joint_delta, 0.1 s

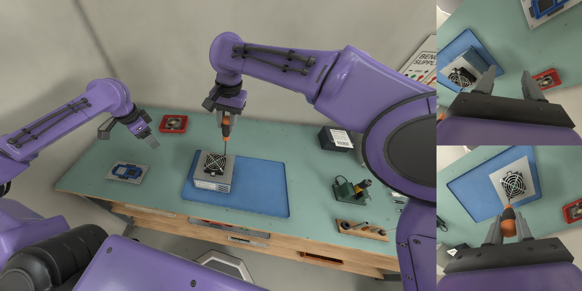R joints 137 -16 47 60 6 -95 85, 497 101 294, 1 0 -100, 12 99 0, 29. L joints 124 90 68 121 -49 -108 31, 430 368 212, 17 -11 -98, 57 82 0, 56. Torso joints 730. Base. Head 16 50. Camera 124 22 642, 62 18 -77, 28 -96 0

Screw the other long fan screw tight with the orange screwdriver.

R466531565496434471301490 L500499500500501500501500 B500500500
